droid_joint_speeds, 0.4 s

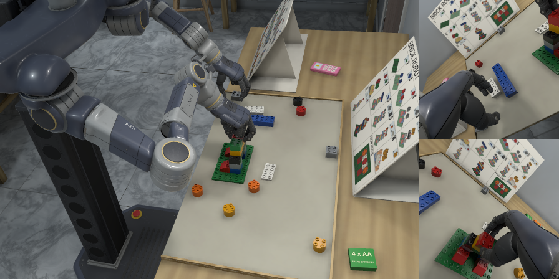R joints 7 71 -91 102 34 -94 91, 433 51 111, 1 0 -100, 100 2 1, 25, tips 15 26 124, 23 67 125, 6 66 125, -10 43 56, -22 42 51. L joints 95 72 -112 131 35 -59 48, 368 274 86, 0 0 -100, -100 0 0, 44, tips 15 -17 124, 23 -76 126, 7 -76 125, -10 -40 66, -22 -39 59. Torso joints 550. Base. Camera 667 -897 976, -24 71 -67, 97 24 -9

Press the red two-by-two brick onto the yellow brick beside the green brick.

[0.00, 0.02, 0.02, 0.01, 0.02, -0.02, -0.01, 0.73, -0.012, -0.091, 0.035, 0.002, 0.047, 0.014, -0.001, 0.045, 0.017, 0.000, 0.000, 0.000, 0.000, 0.000, 0.000, -0.17, 0.29, 0.02, -0.25, 0.58, 0.54, -0.69, 0.54, 0.000, 0.000, 0.000, 0.000, 0.000, 0.000, 0.000, 0.000, 0.000, 0.000, 0.000, 0.000, 0.000, 0.000, 0.000, 0.000, 0.000, 0.000, 0.000]
